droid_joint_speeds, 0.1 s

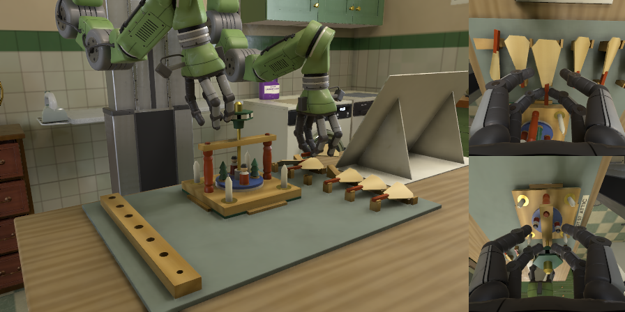R joints -12 -26 76 66 137 146 -40, 442 -58 189, 0 25 -97, -100 1 0, 47, tips 18 -31 146, 18 32 147, -18 15 147, -18 -14 147. L joints -2 -14 51 70 47 -136 -129, 473 203 89, 0 7 -100, 100 -1 0, 39, tips 18 28 147, 18 -28 147, -18 -9 145, -18 9 145. Torso joints 828. Base. Camera 1112 -437 309, -82 52 -25, 54 84 -1

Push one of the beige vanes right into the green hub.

[0.00, 0.01, 0.00, -0.01, 0.00, 0.00, 0.00, 0.63, 0.000, 0.000, 0.000, 0.000, 0.000, 0.000, 0.000, 0.000, 0.000, 0.000, 0.000, 0.000, -0.30, -0.48, 0.88, -0.07, 0.54, -0.71, 0.87, 0.69, 0.000, 0.000, 0.000, 0.000, 0.000, 0.000, 0.000, 0.000, 0.000, 0.000, 0.000, 0.000, 0.000, 0.000, 0.000, 0.00]
